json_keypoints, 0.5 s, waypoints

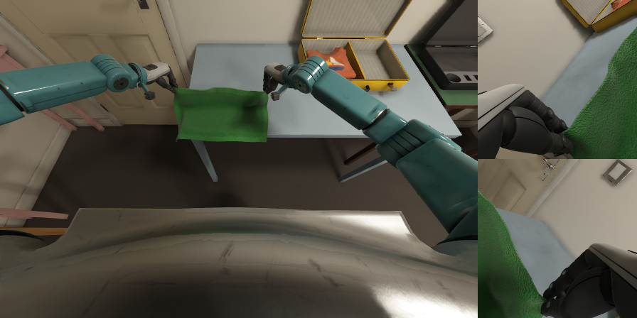R 632 -104 100, 23 11 -97, 88 40 26, 0, tips 15 36 126, 21 50 126, 5 45 124. L 631 261 100, 23 -11 -97, -88 41 -26, 0, tips 16 -40 126, 23 -53 127, 4 -48 126. Base. Head 1 66. Camera 129 0 554, 41 0 -91, 1 -100 0
{"right": {"points": [604.2, -117.2, 216.0, 623.4, -108.2, 97.5, 641.0, -100.2, 102.7], "thumb": [14.8, 36.0, 125.5], "index": [21.3, 50.3, 125.5], "middle": [4.7, 44.8, 123.6]}, "left": {"points": [603.2, 273.9, 216.1, 622.3, 265.2, 97.6, 639.9, 257.1, 102.7], "thumb": [15.5, -40.4, 126.1], "index": [23.0, -53.5, 126.6], "middle": [4.0, -48.3, 126.2]}, "base": [0.0, 0.0, 0.000], "head": [0.009, 1.153]}

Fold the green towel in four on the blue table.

{"right": {"points": [550.5, -119.2, 222.8, 575.1, -108.0, 105.4, 592.4, -100.1, 111.5], "thumb": [16.9, 54.3, 119.3], "index": [19.7, 38.1, 121.1], "middle": [4.8, 44.4, 123.0]}, "left": {"points": [550.9, 276.6, 222.3, 574.8, 265.1, 104.8, 592.3, 257.0, 110.9], "thumb": [16.1, -60.2, 119.2], "index": [20.3, -39.6, 121.3], "middle": [4.6, -42.5, 123.2]}}
